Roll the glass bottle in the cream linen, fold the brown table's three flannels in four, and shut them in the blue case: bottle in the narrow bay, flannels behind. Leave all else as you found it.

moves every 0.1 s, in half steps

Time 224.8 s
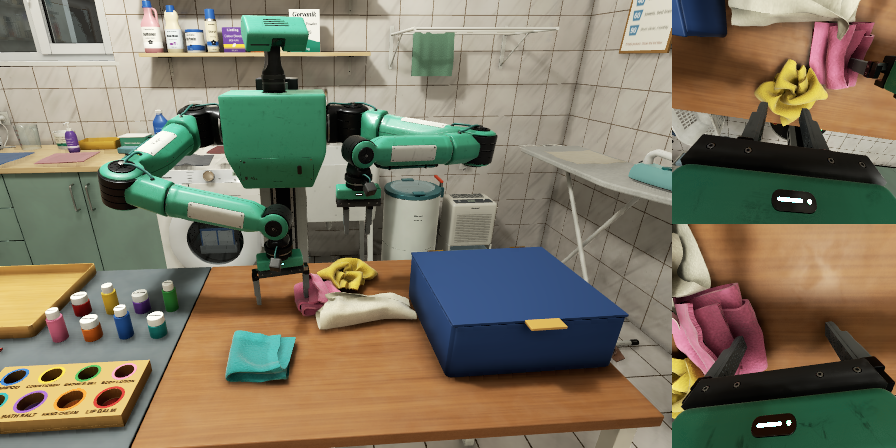C522 R460641470501600500402501479110e370565481 L510603493500600501400500496044e595554530

R449502499499504502500
R447502498499504502500
R445502498499504504500
R447502498499504504500
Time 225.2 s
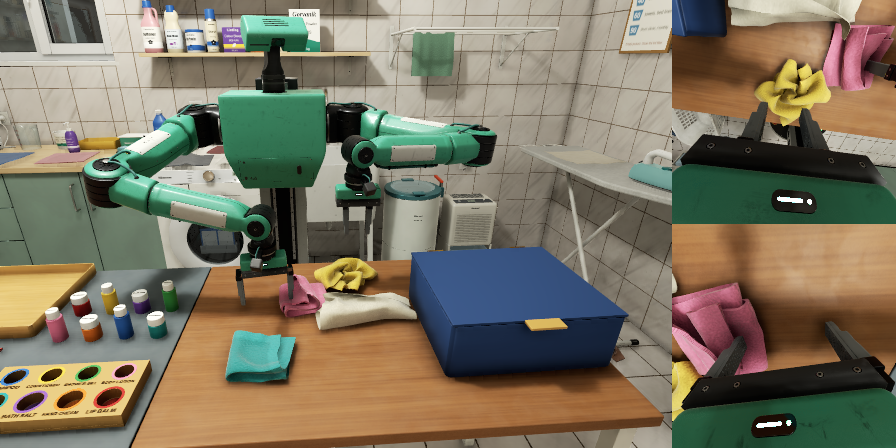C522 R450641469500600500402500481110e360564483 L510603493500600501400500496044e595554530

R447502498501504502500
R447502498501504502500
R446500500499504502500
R446500500499504504500
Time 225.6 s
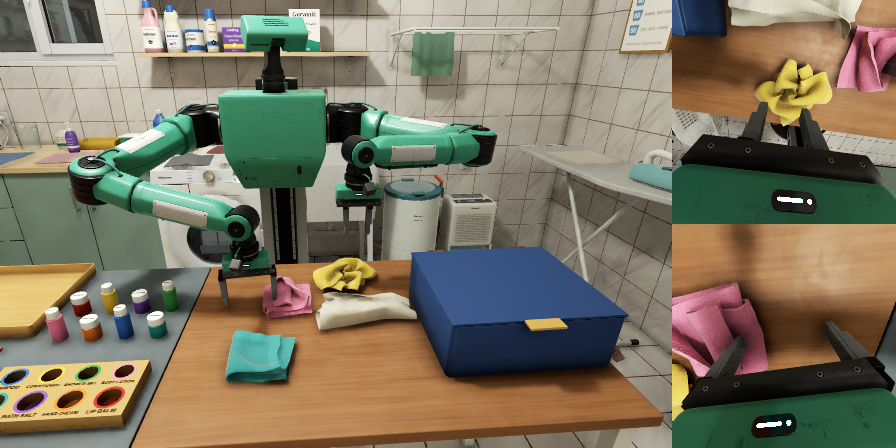C522 R439641469500600500401500484110e351563486 L510603493500600501400500496044e595554530

R447502498499504504500
R447502498499504502500
R449502499499504502500
R459500499
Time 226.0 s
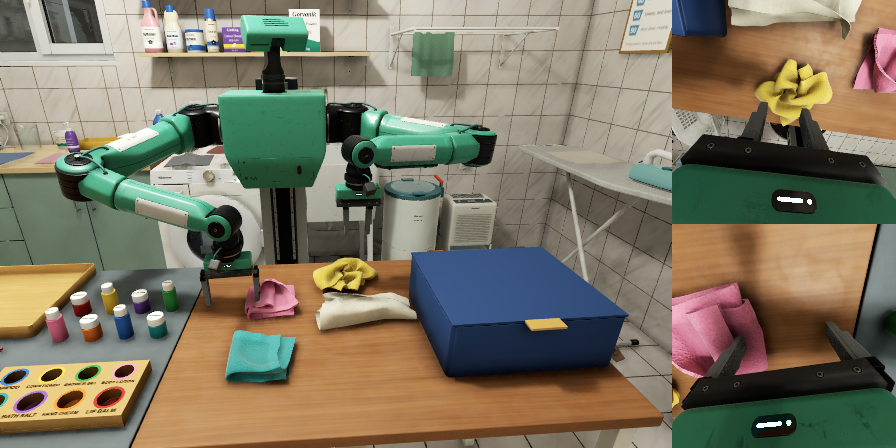C522 R428641468500600500401500487110e341562490 L510603493500600501400500496044e595554530

R471500499499502502500
R484502500
hold
hold
hold
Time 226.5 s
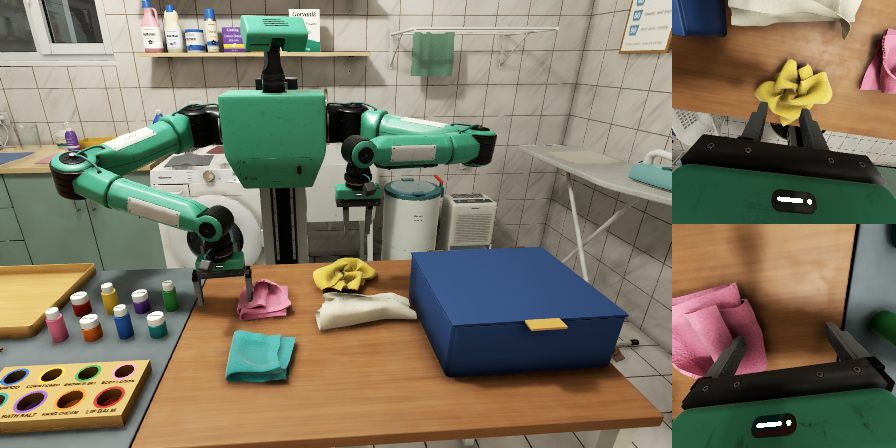C522 R425641468500600500401500488110e338562491 L510603493500600501400500496044e595554530

L478502490498498506493
L455506475498498514500
L435512464497500518493
L422516458498500522500
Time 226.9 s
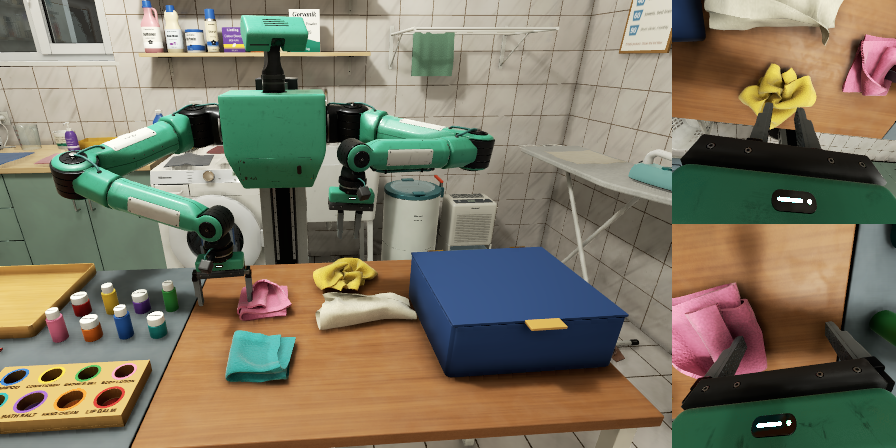C522 R425641468500600500401500488110e338562491 L502605488491600500400491495030e591557525

L418518457498500524493
L420522458498500524500e466526464
L420524460497500526493
L421524462497500526500
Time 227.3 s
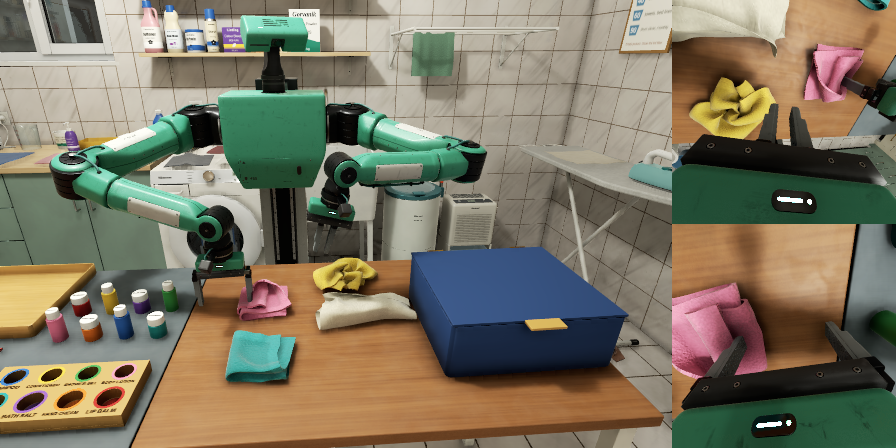C522 R425641468500600500401500488110e338562491 L484609478473596499404473495016e584563517

L421526462497498526494
L419530462497498528500
L417532461497500528497
L417536461497500528500
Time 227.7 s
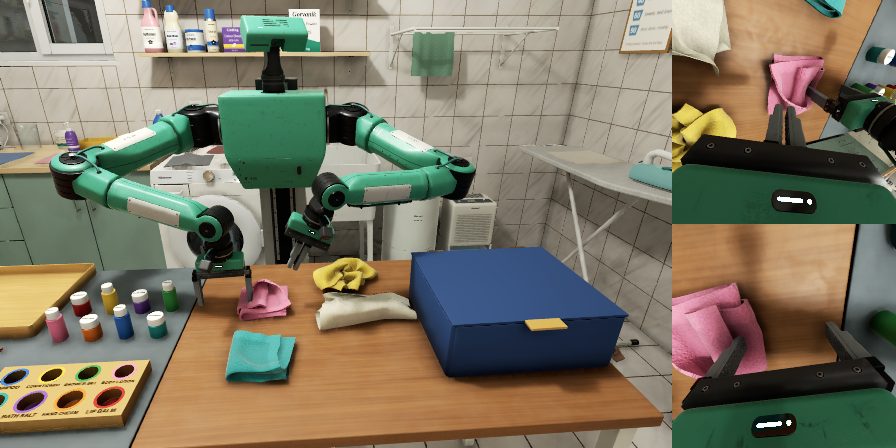C522 R425641468500600500401500488110e338562491 L466616469454589498411454496005e575573512

L420540466497500528497
L427544472497498528500
R498500501 L435550480497498526500
L445554489498500522500
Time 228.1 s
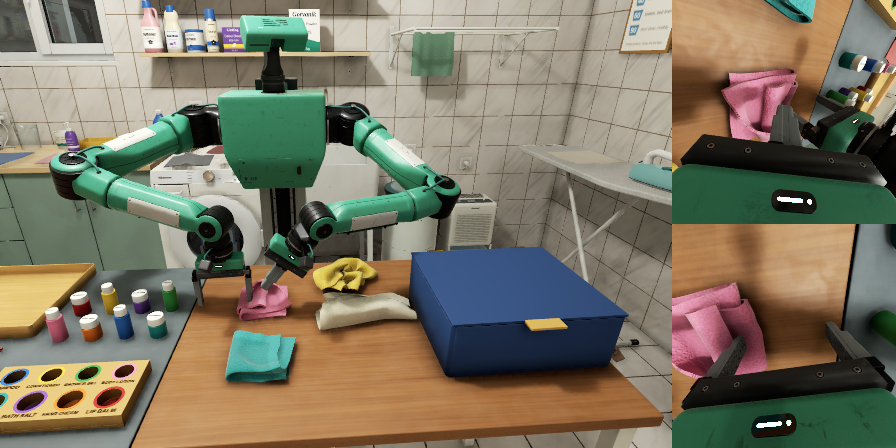C522 R425641468500600500401500488110e338562491 L449626462437577497423437496000e566586510

L464548496498500514500e476536504
L481540501
L493522502
L497506503
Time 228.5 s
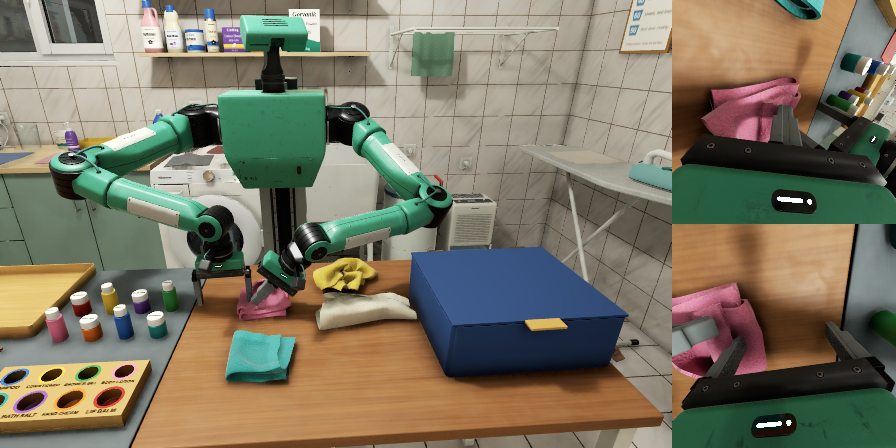C522 R425641468500600500401500488110e338562491 L444635461432573497427432496000e562591511

hold
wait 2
L499500502
L499502502
L499506502
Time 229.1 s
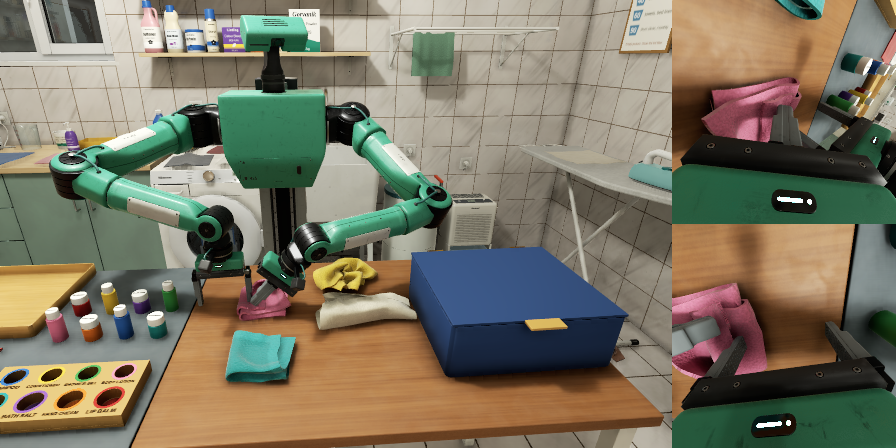C522 R425641468500600500401500488110e338562491 L444635462432573497427432496000e562592511

L499506502
L499506502
R499498502500500500500 L499498502
hold
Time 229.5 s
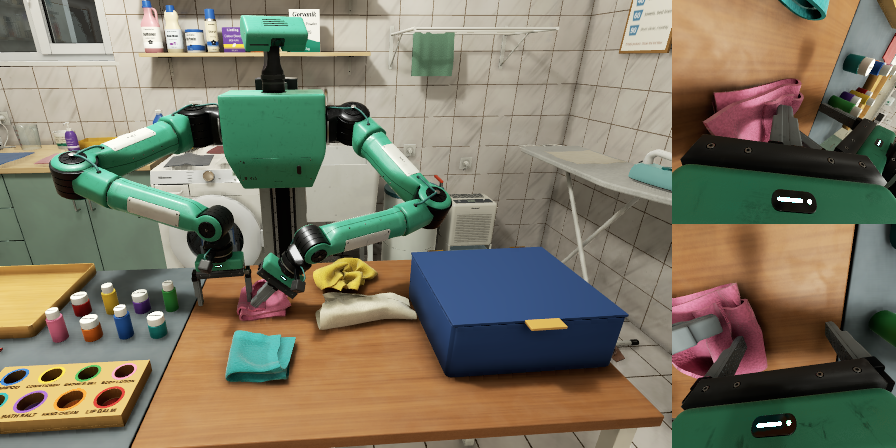C522 R425640468500600500401500488110e338562491 L444636461432573497427432496000e562592511

hold
hold
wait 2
L510498503500500494500
L518500503501500488500
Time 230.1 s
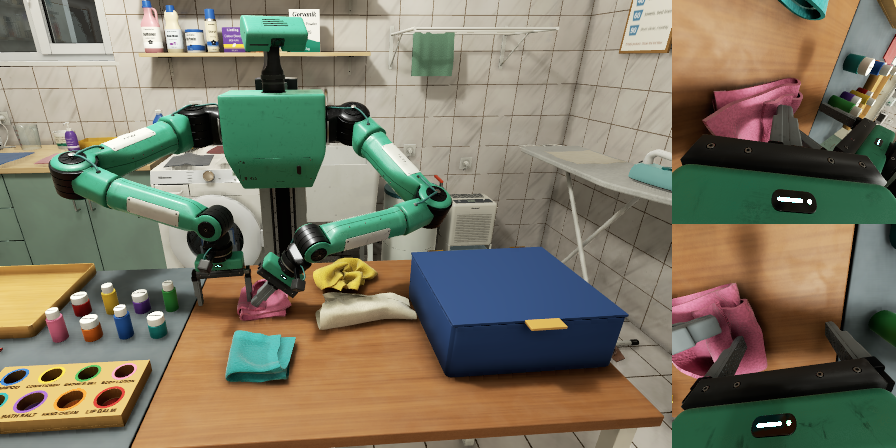C522 R425640468500600500401500488110e338562491 L445635462433574497426433496000e562591511

L524500502500500484500
L530500504501502482500
L531500502501502480500
L528500503502500478500
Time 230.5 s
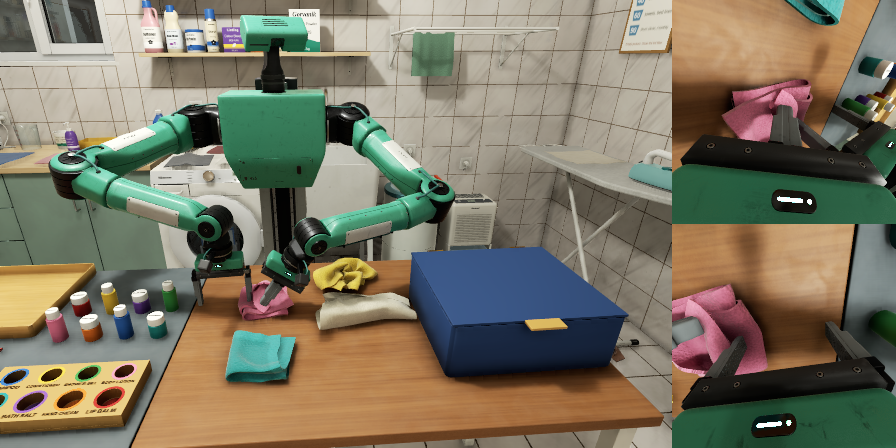C522 R425640468500600500401500488110e338562491 L451636462444583498417444497000e563587509

L526500505502500478500
L526500505500500477500
L526500503500500477500
L526500505502500478500
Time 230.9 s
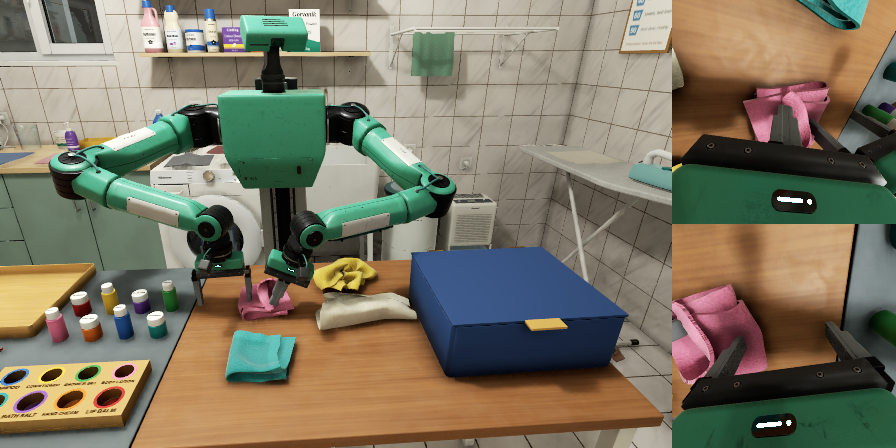C522 R425640468500600500401500488110e338562491 L457636462459591498409459496000e563581506

L526498505501500480500
L526498505501500480500
L528496503502502478500
L530496504502502478500
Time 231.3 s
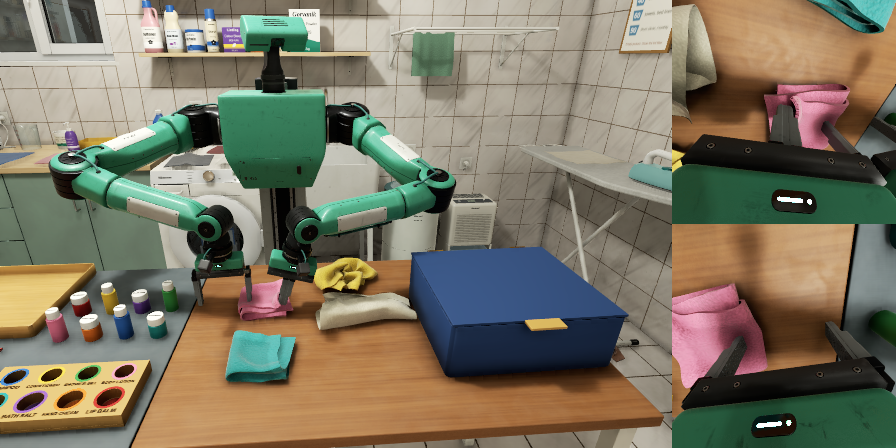C522 R425640468500600500401500488110e338562491 L463636463474597499403474496000e561577503

L529492501501500480500
L528486503501500482500
L522480504499500487500
L515476504500500494500
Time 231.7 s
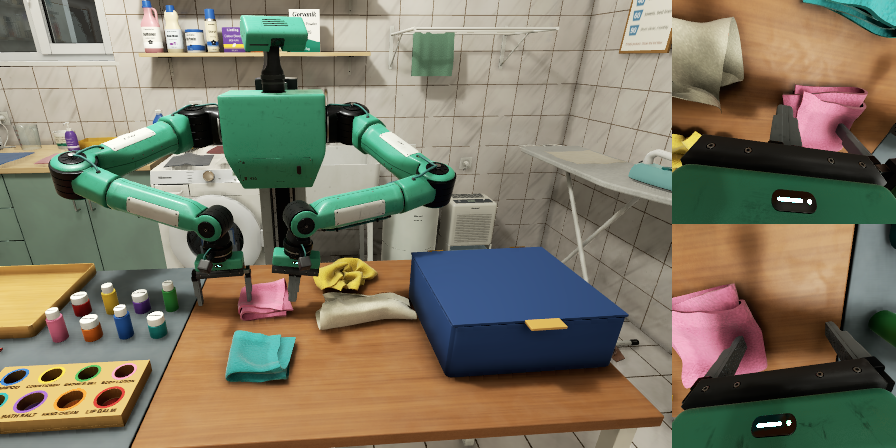C522 R425640468500600500401500488110e338562491 L468634463487599499401487496000e561573501

L514472504501500496500
L512468503501500496500
L509468505499500496500
L511468507500500494500
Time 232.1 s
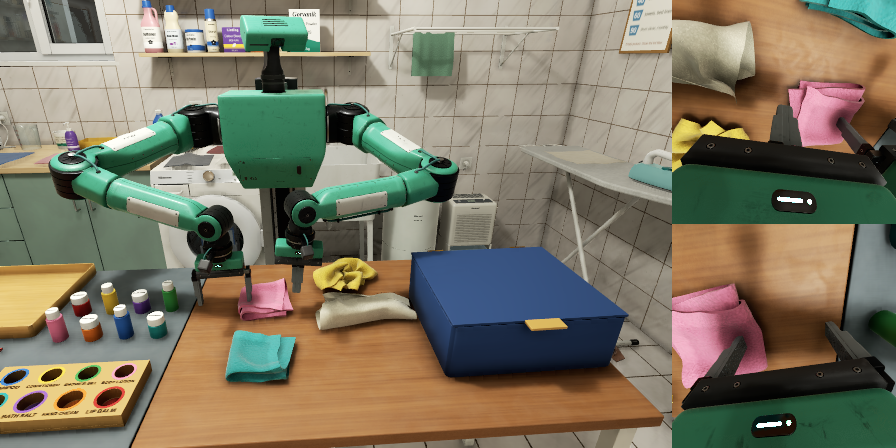C522 R425640468500600500401500488110e338562491 L471627464490600499401490496000e562569501

L512470507
L513474506501500496500
L514476508
L516478509501500498500
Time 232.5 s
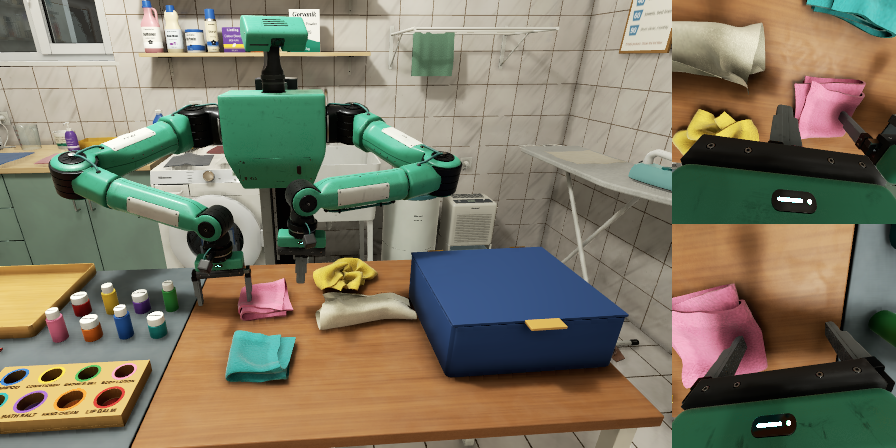C522 R425640468500600500401500488110e338562491 L474622465494600500400494496000e564565501

L518480511501500498500e510480503
L520480512501500496500e510480503
L519480513
L521484516501500498500
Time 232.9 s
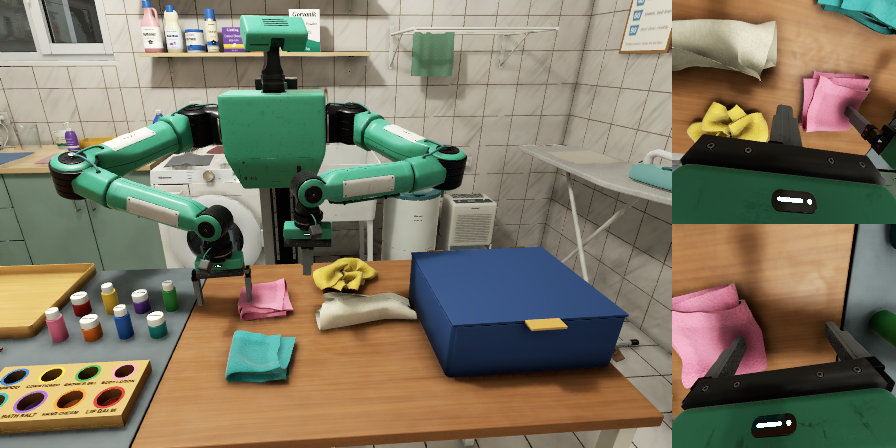C522 R425640468500600500401500488110e338562491 L478617467496600500400496496000e567562503

L523484516499500496500
L523484516
L524484517501500498500
L526484519501500498500
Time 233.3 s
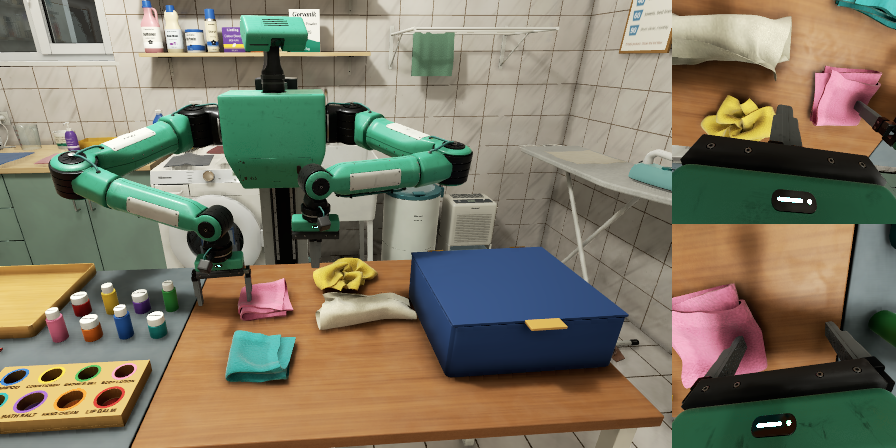C522 R425640468500600500401500488110e338562491 L484614471498600500400498496000e572560506

L525486521501500496500
L525490521
L521492516501500498500
L513494512
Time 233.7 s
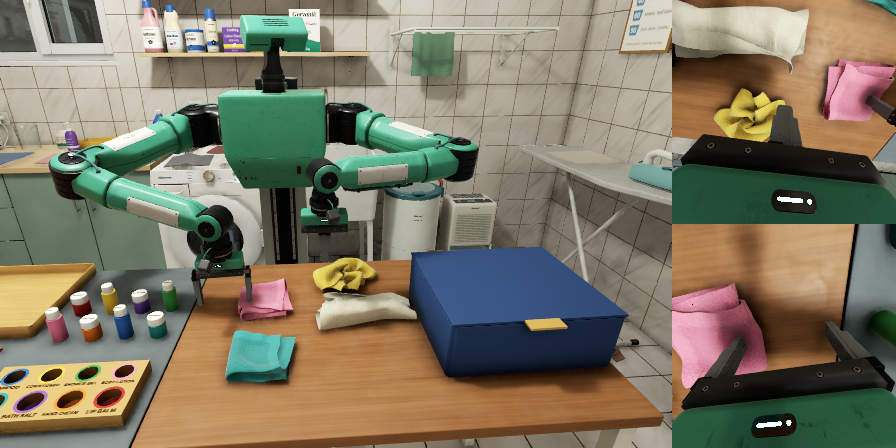C522 R425640468500600500401500488110e338562491 L489612475500600500400500496000e576558509

L506496508
hold
hold
R499478502
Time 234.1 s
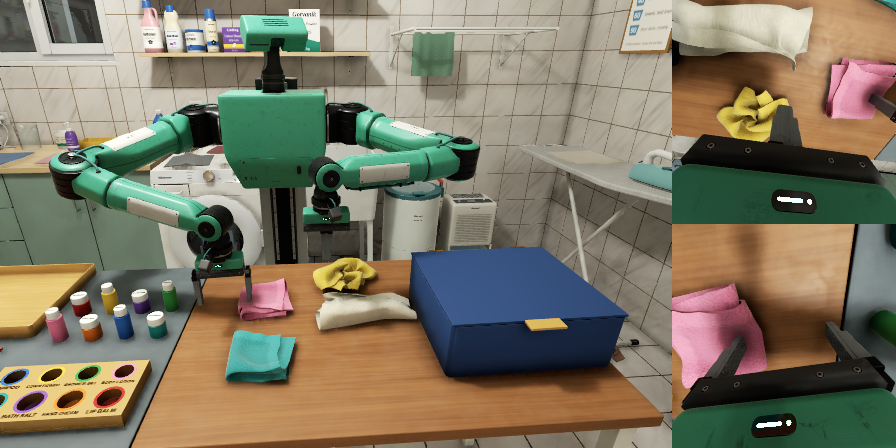C522 R425640468500600500401500488110e338562491 L490612475500600500400500496000e577558510

R499452502
R499430502500494500500
R498420501500490500500
R495414505500484500500
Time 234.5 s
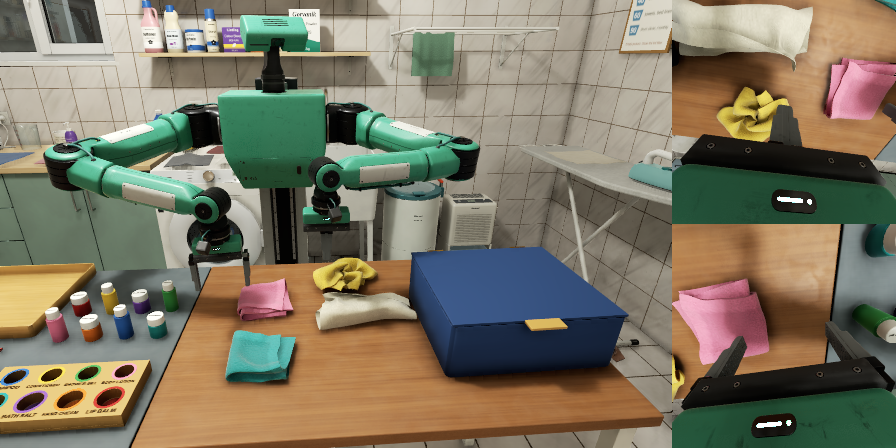C522 R424627468500600500401500484110e336556492 L490612475500600500400500496000e577558510

R491412510499478502500
R486414515499476502500e484450506
R483418518500476500500
R483434516500480500500
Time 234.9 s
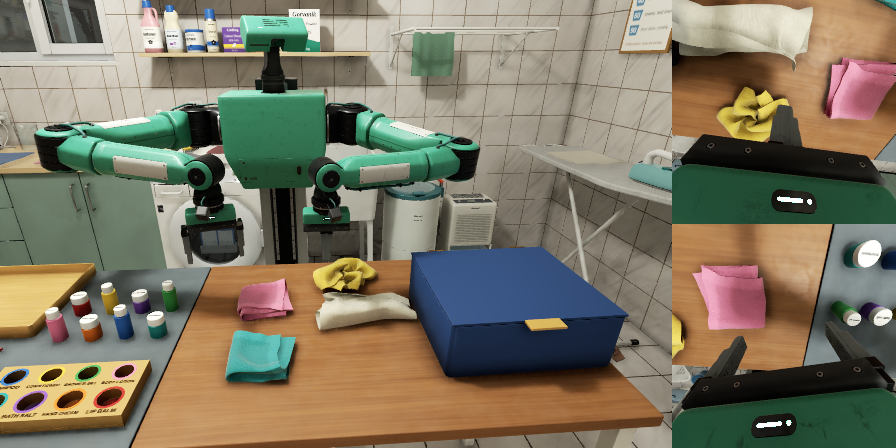C522 R422608471500600499406500467110e332545494 L490612475500600500400500496000e577558510

R486456513502488501500
R494478507502494501500
hold
hold
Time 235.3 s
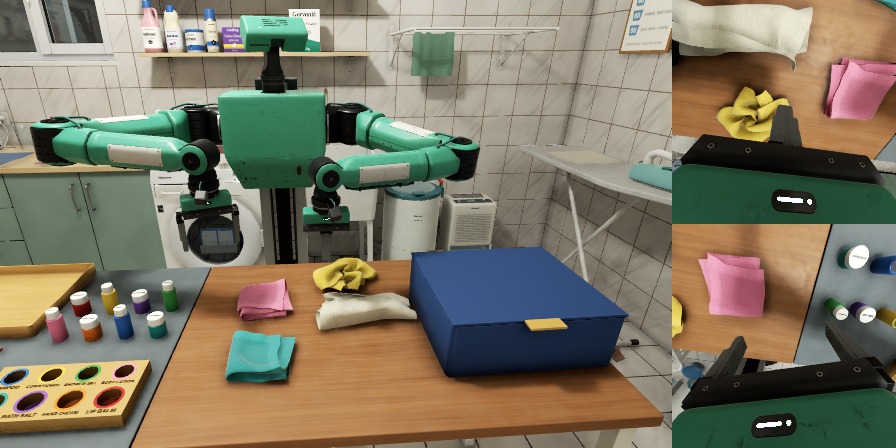C522 R420602472500600500408500461110e331542495 L490612475500600500400500496000e577558510

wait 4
R501500502
hold
R501498504
hold
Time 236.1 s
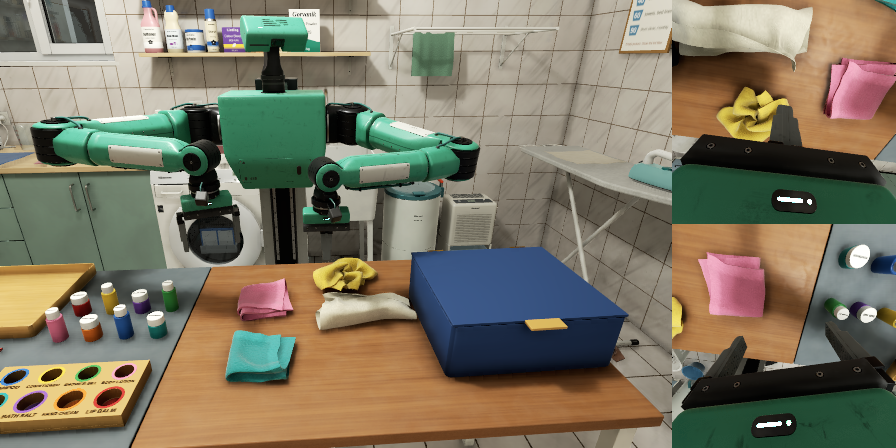C522 R420602472500600500408500461110e331543495 L490612475500600500400500496000e577558510

R499498502
B499503500
B495513500
B491526499
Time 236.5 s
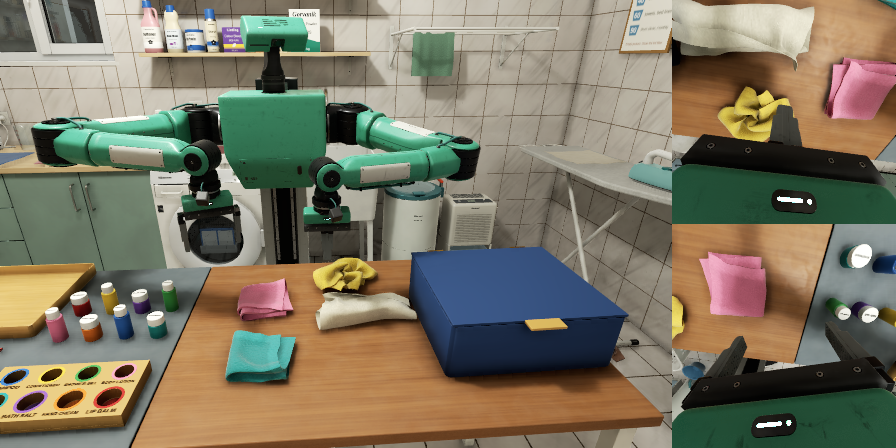C522 R421603473500600500408500461110e333543496 L491612476500600500400500496000e579558511

B487538499
B483547499
B480553499
B480554498
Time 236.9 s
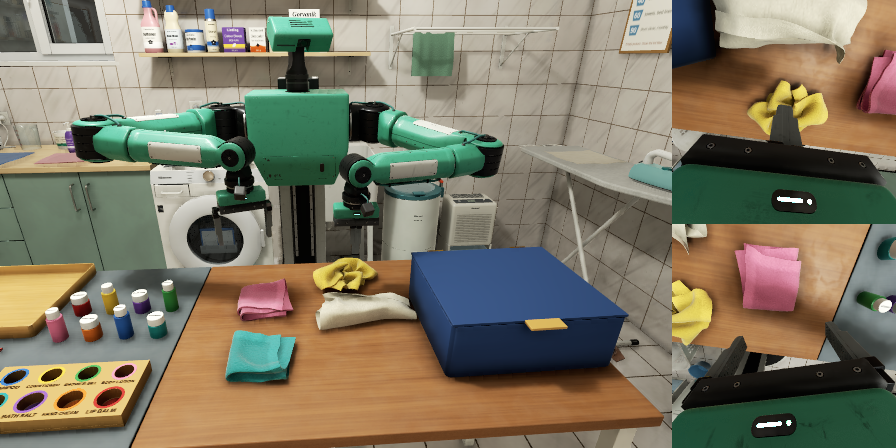C522 R442602482500600500408500462110e352542504 L511612484500600500400500496000e598558519

B481553498
B483547499
L498500499 B486538499
B491527499
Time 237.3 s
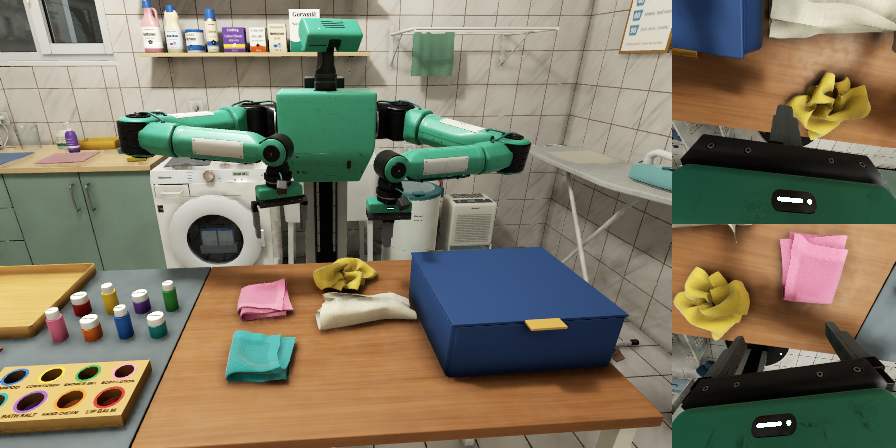C522 R462602491499600500407499462110e372543513 L532612493499600500400499496000e618558526

B495514500
hold
hold
hold
